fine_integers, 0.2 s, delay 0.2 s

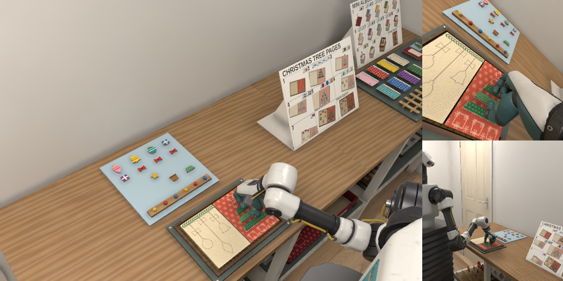R 348 -336 26, -17 8 -98, 89 -40 -19, 10, tips 18 29 106, 18 64 107, 7 44 73, -10 41 63, -21 39 58. Base. Camera 230 367 1008, 25 -66 -71, -90 -43 9
34794,-33585,2604,-24994,-16122,1549,969,1788,2890,10643,1777,6364,10701,666,4353,7332,-1022,4107,6321,-2143,3946,5830,0,0,0

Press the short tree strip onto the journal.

34748,-33616,3452,-24931,-16101,1618,1110,1735,2794,10643,1726,6629,10818,664,4360,7295,-1019,3997,6566,-2149,3969,5897,-1,8,2
